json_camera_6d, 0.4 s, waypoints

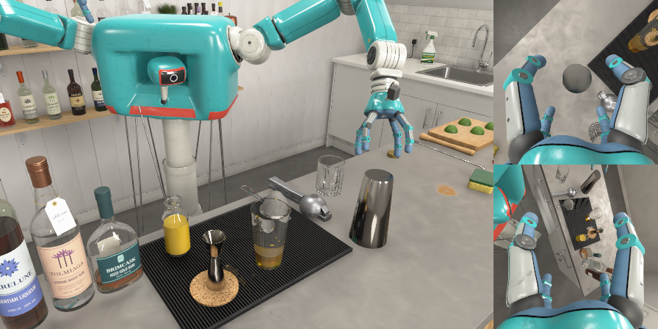R -324 -382 845, 61 77 16, -35 45 -82, 126, tips 0 -73 123, 72 0 123, 0 72 123, -72 0 123. L 307 -35 839, -7 100 -7, -79 -9 -60, 110, tips 0 62 123, 61 0 124, 0 -62 124, -62 0 124. Camera 577, 0 -89 -45
{"right": {"position": [-0.324, -0.382, 0.845], "rotation": [0.709, -0.445, -0.547, -0.351, 0.450, -0.821], "gripper": 0.126, "thumb": [0.000, -0.073, 0.123], "index": [0.072, 0.000, 0.123], "middle": [0.000, 0.072, 0.123], "ring": [-0.072, 0.000, 0.123]}, "left": {"position": [0.307, -0.035, 0.839], "rotation": [0.603, -0.014, -0.797, -0.795, -0.094, -0.600], "gripper": 0.110, "thumb": [0.000, 0.062, 0.123], "index": [0.061, 0.000, 0.124], "middle": [0.000, -0.062, 0.124], "ring": [-0.062, 0.000, 0.124]}}

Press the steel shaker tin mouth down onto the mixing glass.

{"right": {"position": [-0.324, -0.383, 0.845], "rotation": [0.709, -0.444, -0.548, -0.351, 0.451, -0.821], "gripper": 0.126, "thumb": [0.000, -0.073, 0.123], "index": [0.072, 0.000, 0.123], "middle": [0.000, 0.072, 0.123], "ring": [-0.072, 0.000, 0.123]}, "left": {"position": [0.306, -0.030, 0.839], "rotation": [0.603, -0.013, -0.797, -0.795, -0.094, -0.600], "gripper": 0.109, "thumb": [0.000, 0.060, 0.123], "index": [0.061, 0.000, 0.123], "middle": [0.000, -0.062, 0.123], "ring": [-0.061, 0.000, 0.123]}}
